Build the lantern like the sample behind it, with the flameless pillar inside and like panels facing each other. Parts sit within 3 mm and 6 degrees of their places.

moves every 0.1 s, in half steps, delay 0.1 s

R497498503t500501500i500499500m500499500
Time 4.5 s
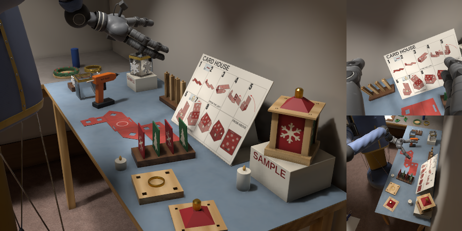C523 R481563578586533539525538411152t500408677i515590678m485590678e432500443

R500502500502502501500t500509500i500491500m500491500
R504506495505504504500t500512500i500488500m500488500
R512512486512508508500t500511500i500489500m500489500
R518520476521512513500t500509499i500490499m500490499
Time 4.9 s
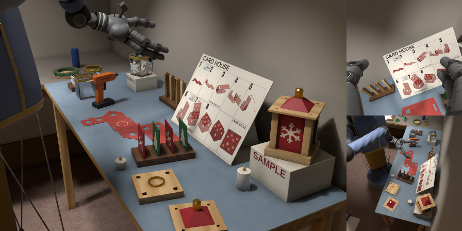C523 R483564577586534538521543412136t500420677i515579679m485579679e432502442

R525528466527516518500t500507499i500489499m500489499
R529532461530518521500t500506500i500489500m500489500
R531534458531520522500t500506500i500488500m500488500
R533536457534520522500t500507500i500488500m500488500
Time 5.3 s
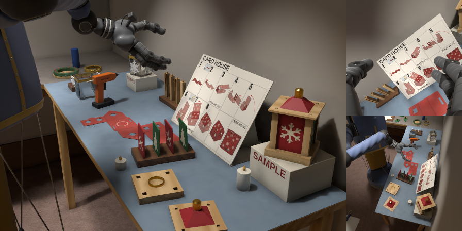C523 R489571568585539534503562422116t500427677i515566678m485566678e431513432

R533536457534522522500t500508500i500488500m500488500
R533536457534522522500t500508500i500488500m500488500e477562445
R531536458534522522500t500509500i500488500m500488500
R533536457533522521500t500509500i500488500m500488500
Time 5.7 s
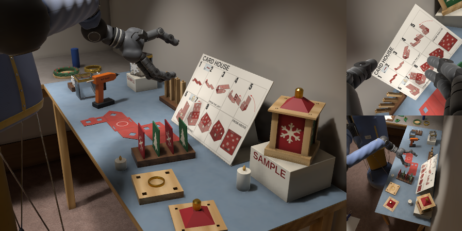C523 R496580558584545532480579442092t500437677i515551678m485551678e427526422

R533536457533524521500t500509500i500488500m500488500
R531536458533526521500t500509500i500489500m500489500
R533534457531526519500t500509500i500495500m500495500
R533534457531526519500t500511500i500495500m500495500
